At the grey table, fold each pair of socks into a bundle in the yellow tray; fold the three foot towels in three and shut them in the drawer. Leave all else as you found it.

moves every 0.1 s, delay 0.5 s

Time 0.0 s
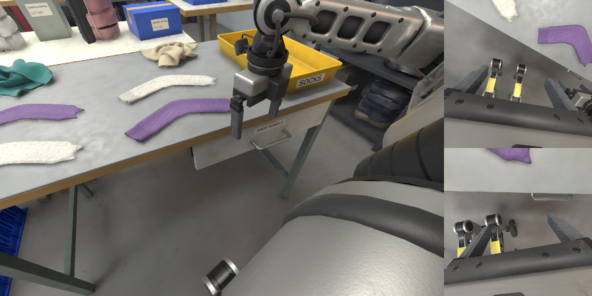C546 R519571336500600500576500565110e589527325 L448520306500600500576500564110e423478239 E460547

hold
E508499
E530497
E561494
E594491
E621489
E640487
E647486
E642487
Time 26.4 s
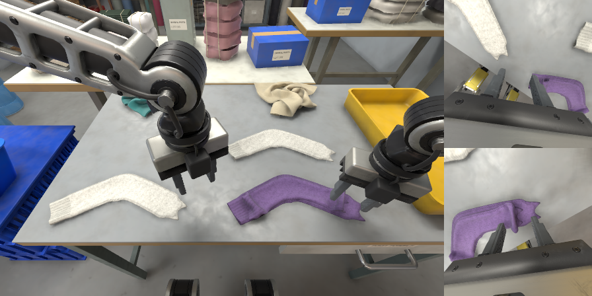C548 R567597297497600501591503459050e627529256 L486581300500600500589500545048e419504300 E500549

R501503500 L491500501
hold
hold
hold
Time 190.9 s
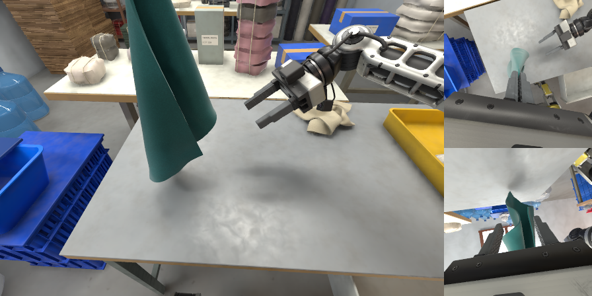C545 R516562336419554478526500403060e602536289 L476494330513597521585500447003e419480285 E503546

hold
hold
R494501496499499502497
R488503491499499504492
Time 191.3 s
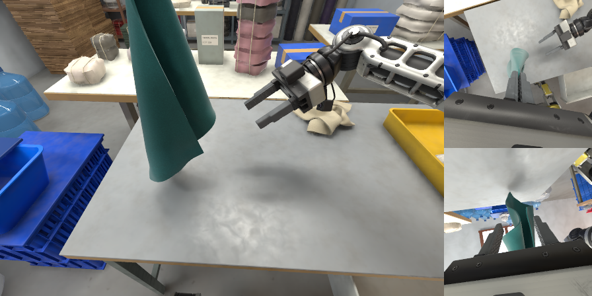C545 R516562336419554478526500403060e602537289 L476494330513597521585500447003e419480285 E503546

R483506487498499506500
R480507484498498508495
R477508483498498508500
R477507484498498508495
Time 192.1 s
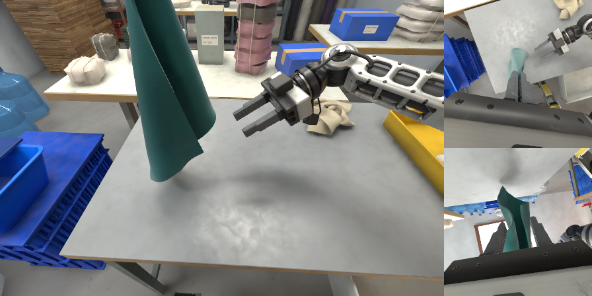C545 R507564330414545474529500404047e601541288 L476494330513597521585500447003e419480285 E503546

R474509492
R476510492
R481508494
R486505496
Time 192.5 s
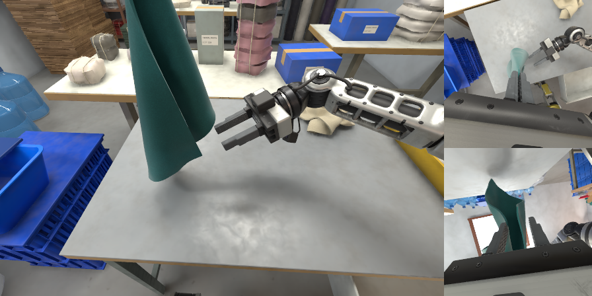C545 R496568323411535472530500405042e598548289 L476493331513597521585500447003e419480285 E503546

R493503498
hold
R500500500
hold
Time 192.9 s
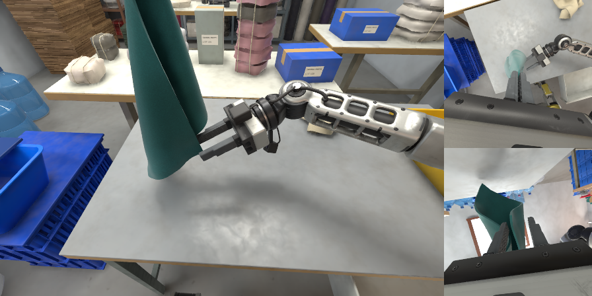C545 R485572319411534471531500405039e592550292 L476493330513597521585500447003e419480285 E503546

hold
hold
hold
hold
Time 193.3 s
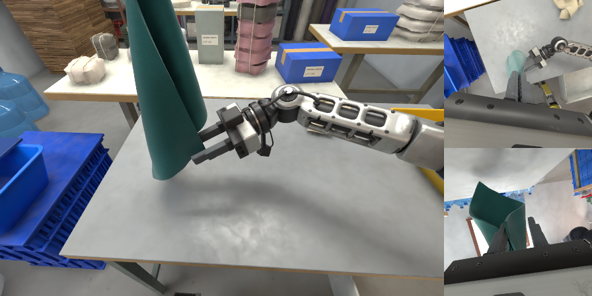C545 R483573319411534471531500405039e591551293 L476493330513597521585500447003e419480285 E503546

hold
hold
hold
hold
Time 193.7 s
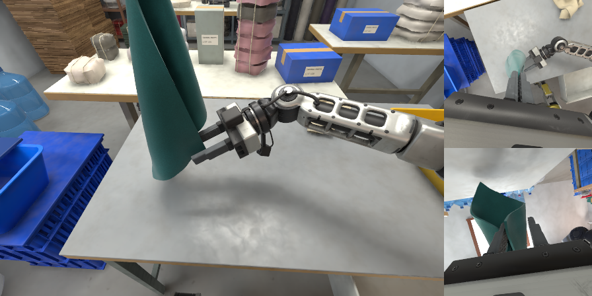C545 R483573319411535471530500405039e591551293 L476493330513597521585500447003e419480285 E503546

hold
hold
hold
hold
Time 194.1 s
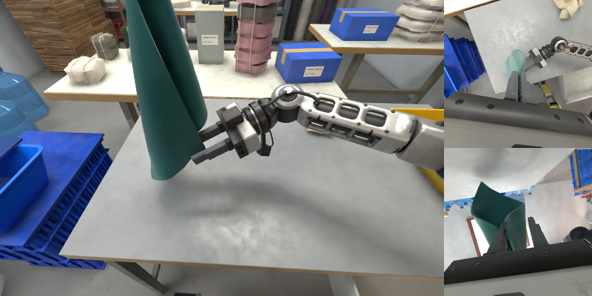C545 R483573319411535471530500405039e591551293 L476493330513597521585500447003e419480285 E503546

hold
hold
hold
hold
R500500500500499500461
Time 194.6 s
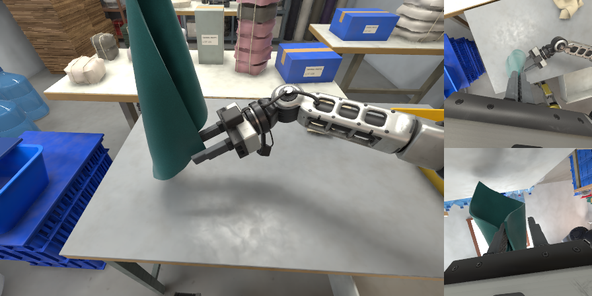C545 R483573319411535471530500405039e591551293 L476493330513597521585500447003e419480285 E503546

hold
hold
R500500500
hold
hold
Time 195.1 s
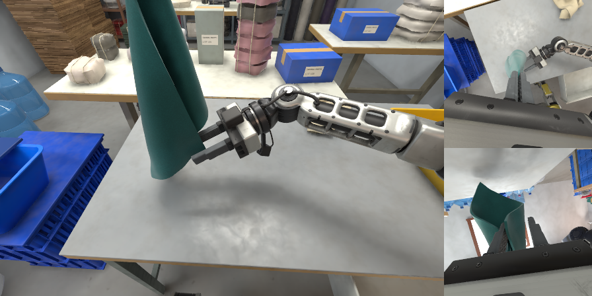C545 R483573319411535471530500405039e591551293 L476493330513597521585500447003e419480285 E503546

hold
hold
hold
hold
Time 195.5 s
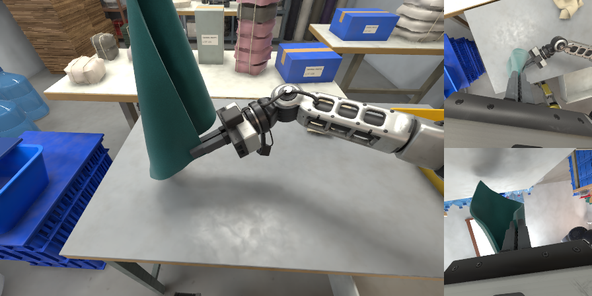C545 R483573319411535470531500405003e591551293 L476493330513597521585500447003e419480285 E503546

hold
hold
hold
hold
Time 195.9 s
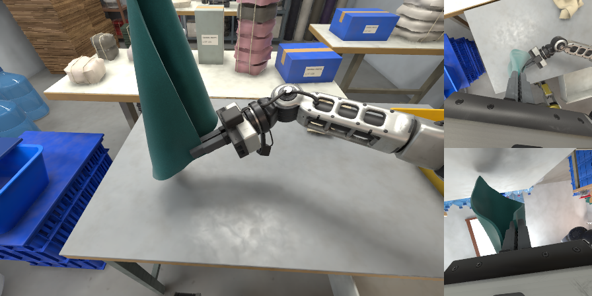C545 R483573319411535471531500405003e591551293 L476493330513597521585500447003e419480285 E503546

hold
hold
hold
hold
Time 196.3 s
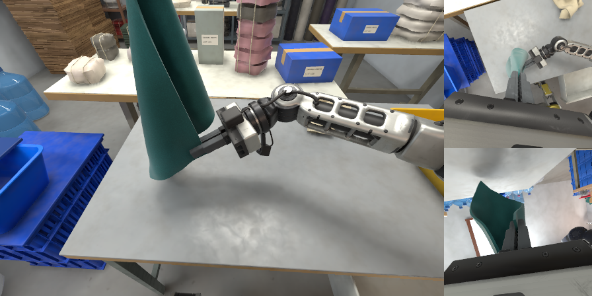C545 R483573319411535471531500405003e591551293 L476493330513597521585500447003e419480285 E503546

hold
hold
hold
hold
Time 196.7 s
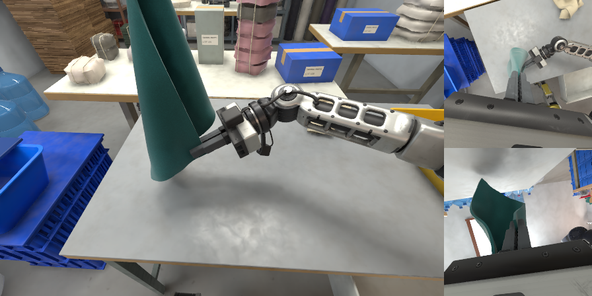C545 R483573319411535471531500405003e591551293 L476493330513597521585500447003e419480285 E503546

hold
hold
hold
hold
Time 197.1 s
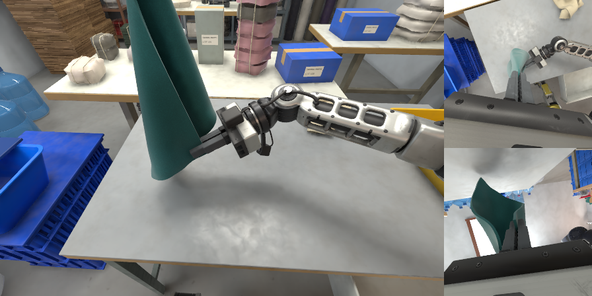C545 R483573319411535471531500405003e591551293 L476493330513597521585500447003e419480285 E503546

hold
hold
hold
hold
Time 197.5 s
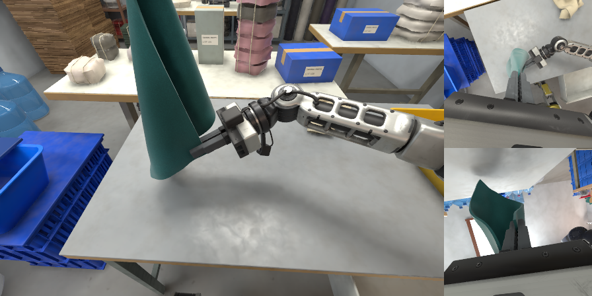C545 R483573319411535471531500405003e591551293 L476493330513597521585500447003e419480285 E503546

hold
hold
hold
hold
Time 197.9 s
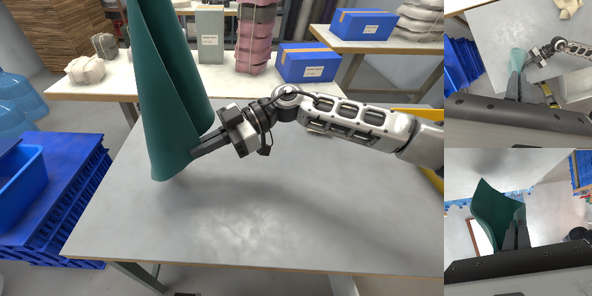C545 R483573319411535471531500405003e591551293 L476493330513597521585500447003e419480285 E503546

hold
hold
hold
R509496503501502498500 L500500502500499500500
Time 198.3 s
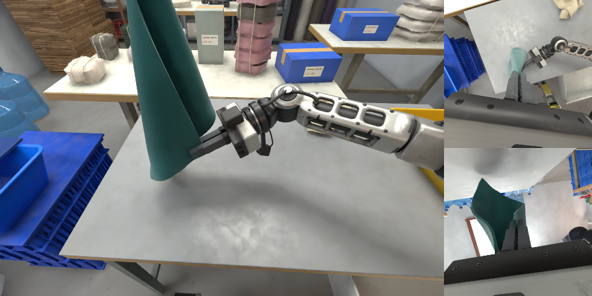C545 R483573319411535471531500405003e591551293 L476493330513597521585500447003e419480285 E503546

R518493507501503496500 L499500505501497500500
R526490511501504494500 L498500508501496500500
R531488513502504493500 L497500510501495499500
R534486513502504492500 L497500510501494499500
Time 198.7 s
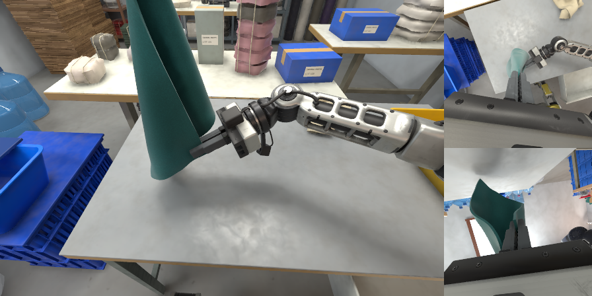C545 R483573319411535471531500405003e591551293 L476493330513597521585500447003e419480285 E503546

R534486513502504492500 L497500510502494499500
R534486513502505492500 L497500510502494500500
R533486514502505492500e514478491 L497500511501494500500
R533484514502505492500 L499500511501494499500
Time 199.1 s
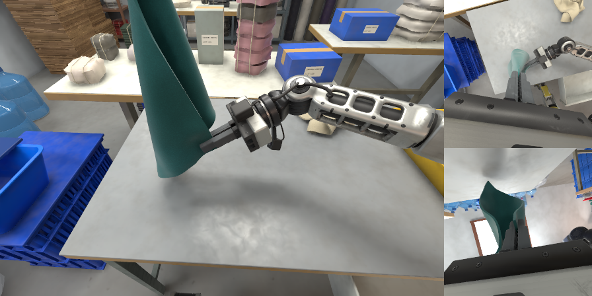C545 R490570322412540475527500404003e596547291 L476493333512597523587500451003e419480285 E503546

R533483514503505491500 L499501511502493499500
R532483514505504490500 L500503511502493500500
R531482515507504489500 L500505512502494500500
R531481515508504489500 L501508512502494499500
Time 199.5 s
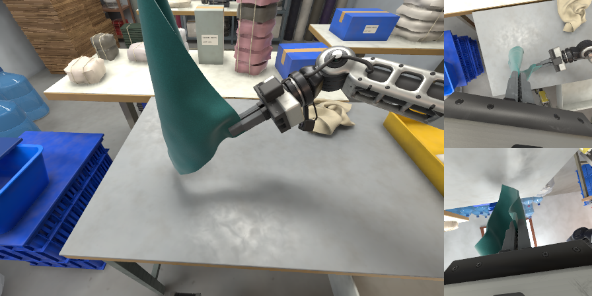C545 R507563328416552483520500402003e605536286 L474493338511596526592500460003e421480286 E503546

R531480514508504489500 L501510512501494499500e501501502
R530479514507505489500 L500512512501494500500
R529478515507505489500 L501513512502493500500
R527476516508504489500 L501516513502493499500
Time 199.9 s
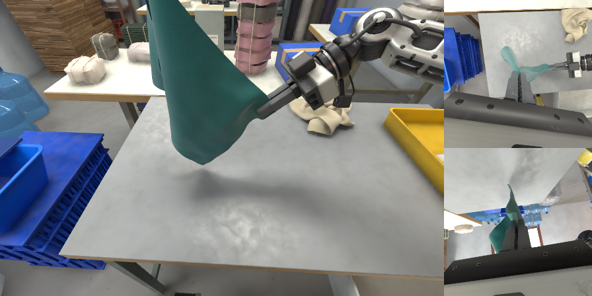C545 R522555335424564492514504401003e609527283 L474494343509595529595500469003e422480287 E503546

R526475516508504488500 L501518514502494499500
R524473517508505488500 L501522514502495500500
R522472518508506488500 L502527514502495500500
R521471518508506488500 L502531515503495499500
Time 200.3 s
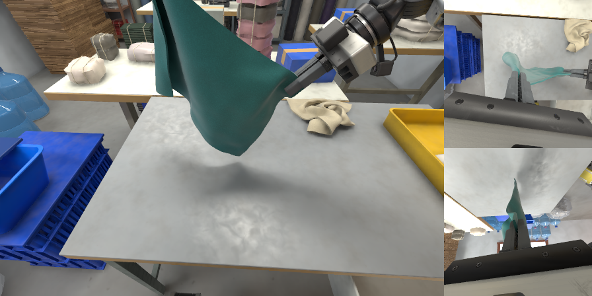C545 R535547341435576505508513401003e610520280 L474499348507595532598500478003e423482289 E503546

R520471517508506489500e491478500 L502532514503495499500
R516476514507505491500 L502527511502496500500
R512483510505503494500 L502519508501497500500
R506492505502502497500 L501510504
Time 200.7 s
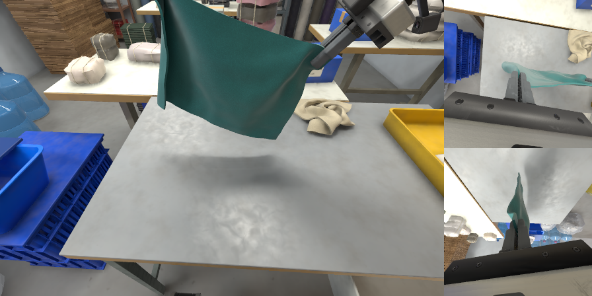C545 R546535348451585518505524403003e608512280 L475508354504594535599500487003e422485292 E503546

R502497502501501499500
hold
hold
hold
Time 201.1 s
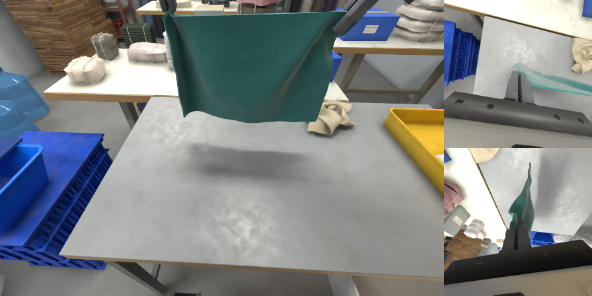C545 R554525354464589530502533405003e605505280 L476520359503592538600500493003e421489294 E503546

hold
hold
hold
hold
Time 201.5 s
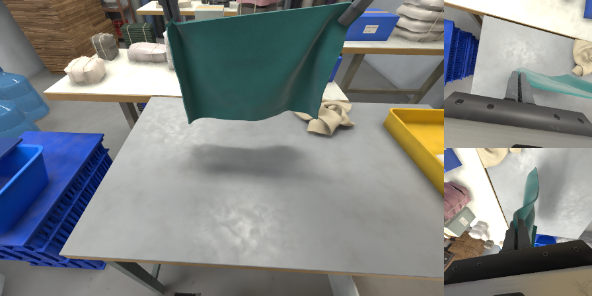C545 R555522356468589532501534406003e604504280 L476522360503592539600499494003e421490295 E503546

hold
hold
hold
hold
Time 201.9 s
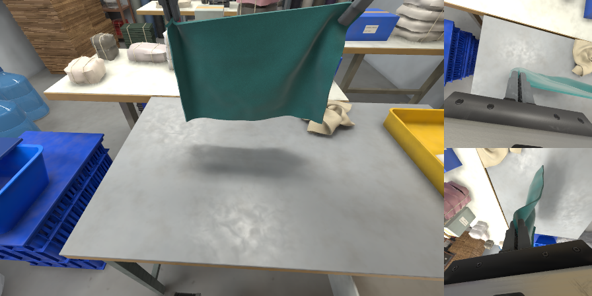C545 R555522356468589532501534406003e604504280 L476522360503592539600499494003e421490295 E503546

hold
hold
hold
hold
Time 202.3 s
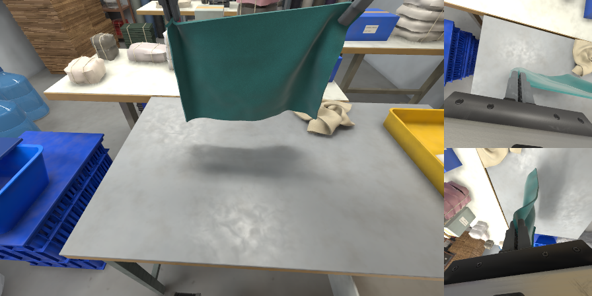C545 R555522356468589532501534406003e604504280 L476522360503592539600499494003e421490295 E503546

R500506505501500501500 L497504506501500501500
R499513511502500501500 L496509512502500501500
R497519517503501501500 L495513517503500500500
R496522520503501502500 L494514520503500500500e501505504
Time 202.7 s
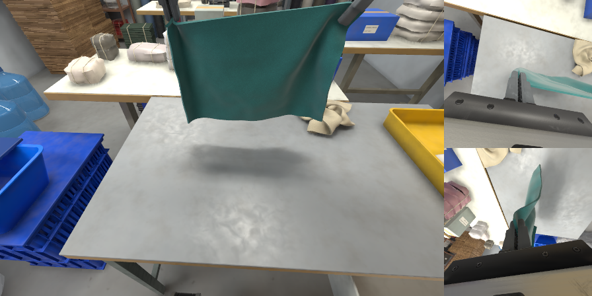C545 R555522356468589532501534406003e604504280 L476522360503592539600499494003e421490295 E503546

R496523521503501502500 L494515522503499500500
R497524522504501502500 L495516521504499501500
R497526519504501503500 L494518519504500501500
R498528514504501503500 L495520514504500500500
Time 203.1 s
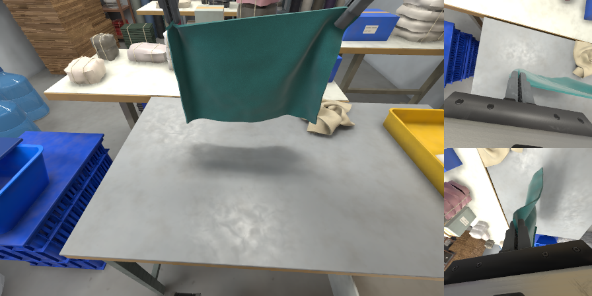C545 R555525358467588533501536407003e604505281 L476524363503592540600500494003e421491295 E503546

R499528504503500502500 L496523504502500500500
R499528494502500501500 L497526493499500501500
R500526486 L498525485498500501500
R500524481 L497524480497500501500
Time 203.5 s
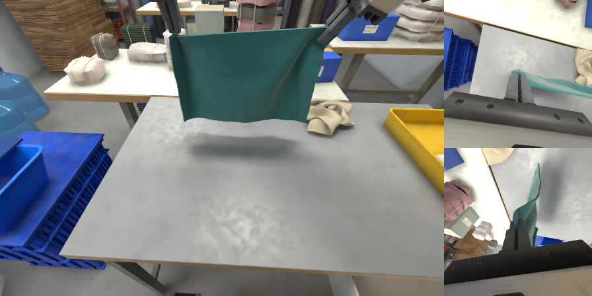C545 R553535367465586537499540408003e602510285 L474531371502590544600500495003e421494298 E503546

R500522479 L497523477496500501500
R500522478e515505484 L497523476495499500500
R499520477 L497522475495499500500
R499518476 L496520474495500501500
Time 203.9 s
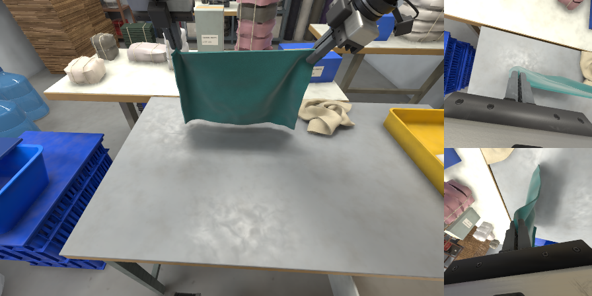C545 R552548368464583541497543410003e607517283 L473543373503589546600500494003e417499299 E503546

R499519475 L497519474495500501500e492500496
R499519475 L497520473495500501500
R499517475 L497519473495500501500
R499517475 L497519473495500501500
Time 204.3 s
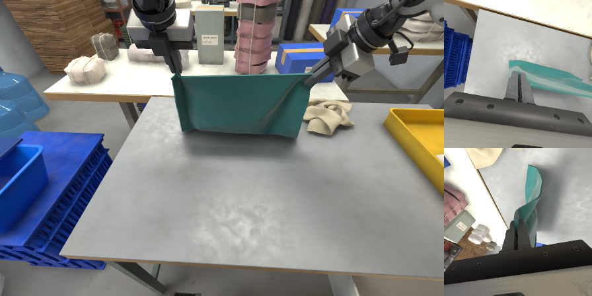C545 R551557360464583542497544410003e613520277 L472553363503591541600500495003e412501297 E503546

R500518475 L497519473495500501500
R500519475 L497520474495500501500
R499519475 L497521474494499501500
R499520475 L497521474494499501500
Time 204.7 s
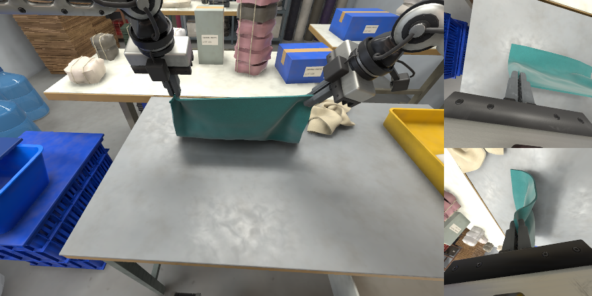C545 R551565349464583542497544410003e618523271 L472561351502594535600500494003e408502296 E503546

R499520475 L497520474495500501500
R499520474 L497520474495500501500
R499519475 L496521474495500501500e497504499
R499519475 L497521474495500501500
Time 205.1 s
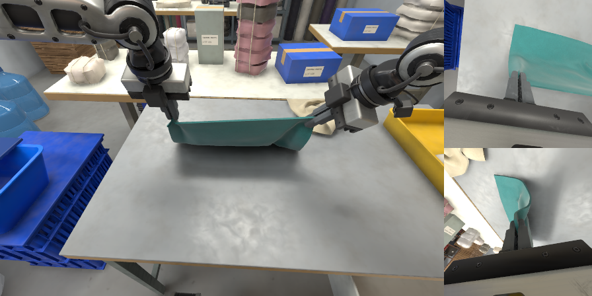C545 R550573339464583542497544410003e622526264 L471570340502596529600500494003e405505295 E503546

R499519475 L497520474496500501500
R499519474 L497521474495500501500
R499519474 L497521475495500501500
R499519474 L497520474495500501500
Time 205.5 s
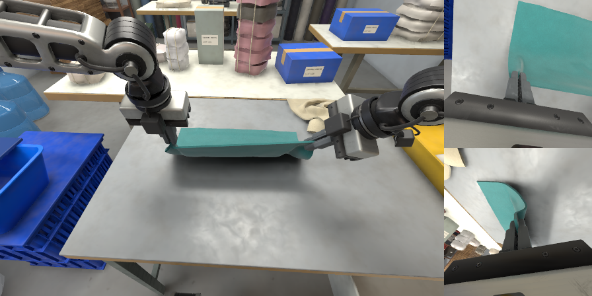C545 R549581328464583542497544410003e625529258 L470579329501598521600500495003e403508295 E503546

R499518474 L497520474495500501500
R499518474 L497521474495500501500
R499518475 L497521475495500501500e502508504
R500516477 L497521476495500501500e503508504
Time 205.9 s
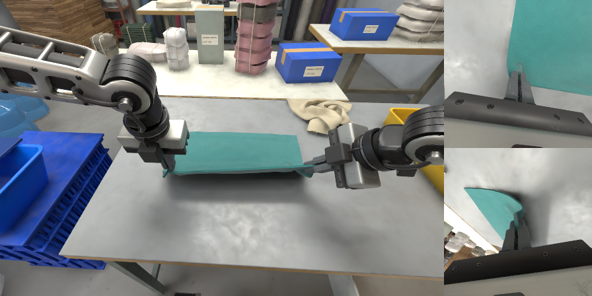C545 R549589318464583542497544410003e627532252 L470588318501599515600500495003e402511295 E503546

R500513481 L497518481
R500510487 L497514487498500501500
R500505493 L498507493
hold
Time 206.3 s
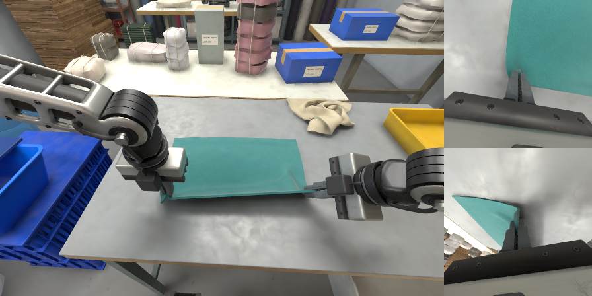C545 R548598307463583542497544410003e628534247 L469597306501600508600500495003e402515296 E503546

hold
hold
R502498497496501500510 L495501499497501502514
R502497495492501499516 L493502499496501502530
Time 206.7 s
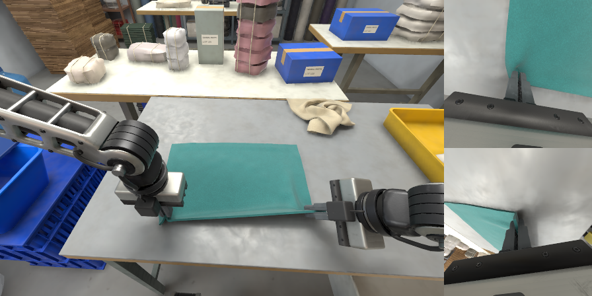C545 R548603300463583542497544410003e628536244 L469604299501600504600499495003e403518297 E503546

R503498492488501498500 L491502500497501501500
R505500489486501498503e500492507 L491499500
R509499487486501497500e500494502 L493494501500497500500
R512497486486501497503e501496498 L495489502500493500500
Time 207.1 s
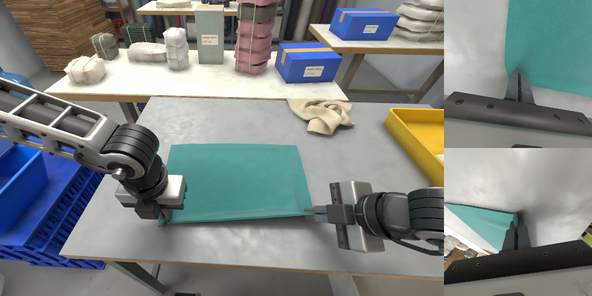C545 R548602299464584540497542409012e628535244 L468604299500600502600500494006e403518297 E503546

R512495488488501497500 L497485502500491500500
R511491493490500498500 L497483502500490501500
R510488499493500499500 L496485502500489501500
R508485504497500500503 L497487503500488500500
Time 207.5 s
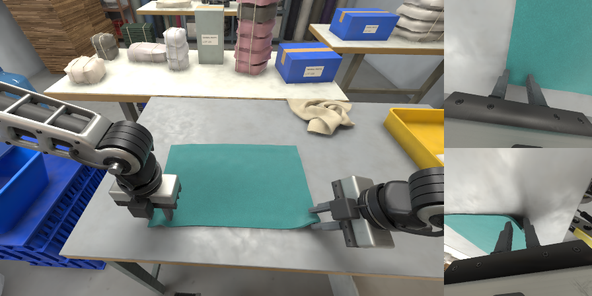C545 R551602295468592524497524403022e628533246 L465603299499600500600501496033e399518295 E503546

R506484506499500500500 L497490502500488500500
R505484507499500500500 L497491502500489500500
R504484509499500500500 L497492501500490500500
R503484509499500500503 L498493501500491500500
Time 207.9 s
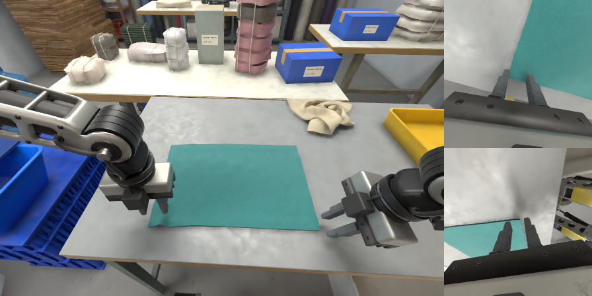C545 R556598292470595509496509400025e629532244 L463596300499600500599501511033e397515292 E503546

R503485508498500500500 L498493501500491500500
R504485508 L497493502500491500500e498494496
R503488507 L498494502500492500500
R503491505 L499495501500494500500
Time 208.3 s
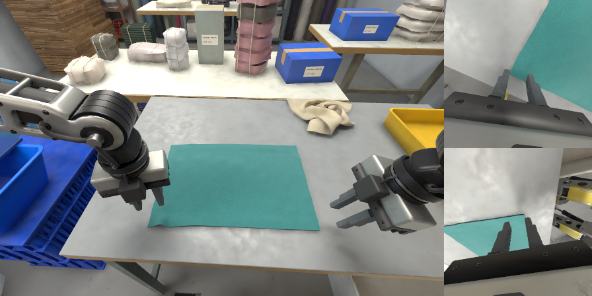C545 R558591295470595508496507400028e629530244 L462592300499600499596501528033e395514290 E503546

R502495502 L499497500
hold
hold
R500501500499500500500
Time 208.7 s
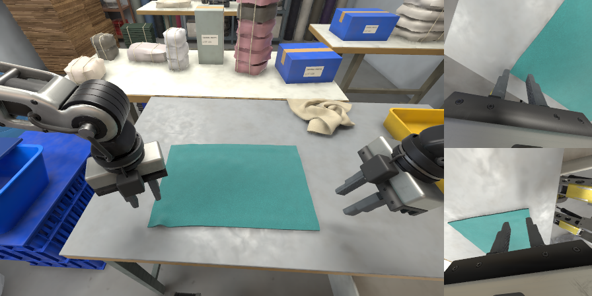C545 R559585298470595506496505400031e628529245 L461589301499600499592501540033e394512288 E503546

hold
hold
R499501509500500501500 L511500499500495500500
R498502518500500502500 L524500499500491500500
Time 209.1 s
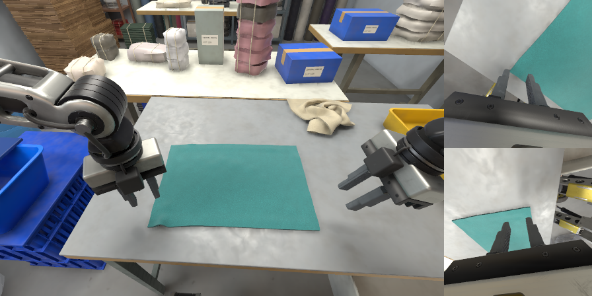C545 R560583299470595506496505400031e628529245 L460589301499600499591501542033e393512288 E503546

R498504527499500504500 L534499499499488499500
R497504533499501505500 L540498498499485499500
R496504535499501505500e492498524 L543498498499483499500e541493523
R497505535500500505500e491498524 L544499498500483499497e542493520
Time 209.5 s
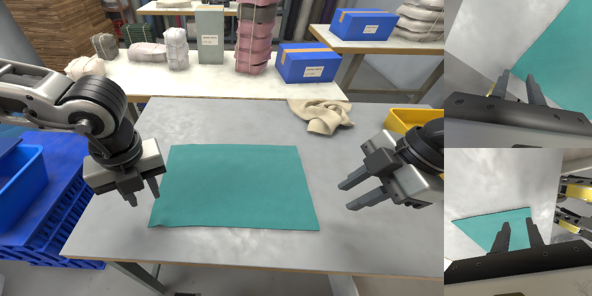C545 R560584299470595505496505400031e628529246 L461589301499600499590501543033e394512288 E503546

R497504535500500506500 L544498498500484498500e541496516
R497505532499501506500 L544499497499484498500e540498514
R497505530499501505500 L543499498499484498500e540499511
R497505528500501505500 L544500498499484498500
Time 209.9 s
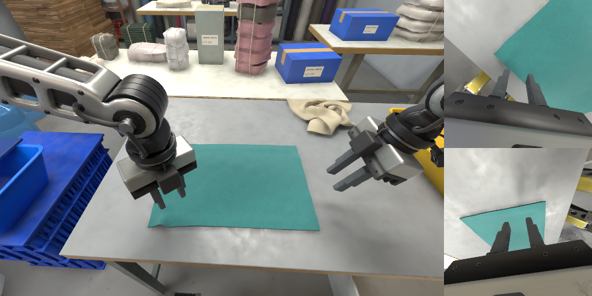C545 R558585314463593504495502400031e625528257 L479588300500600498578501563033e411509300 E503546

R496506525500500506500 L545501497500484498500
R496507522500500506500 L545503497500484498500
R496509520501500506500 L545506497499485498500
R496510518501500506500 L545509497499486497500
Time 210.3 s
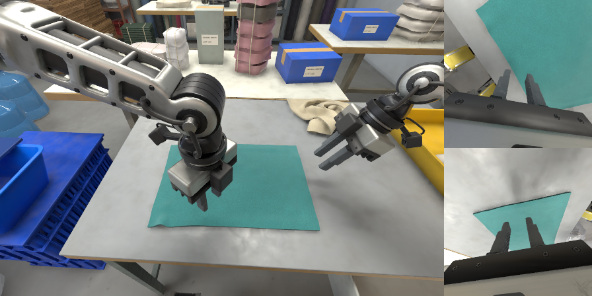C545 R557588328456590503495500400031e621529267 L498588299502600498560500580030e429508306 E503546

R497510516501501506500 L545512497500486497500
R497510515501501506500 L545514497500486497500
R496511515501500506500 L544515497500486498500e541510492
R496511514500500505500 L542514498500486498500
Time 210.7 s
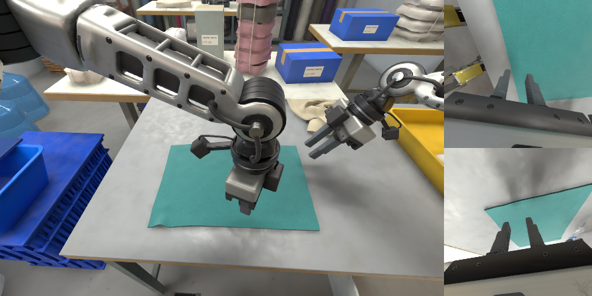C545 R555591338447585503495500400031e616533273 L518589298505600497539500592030e448510308 E503546

R497508512500500504500 L535511498500489498500
R498505509501500503500 L525507499500492498500
R499504504 L512503500
R499501501500500501500 L503501500
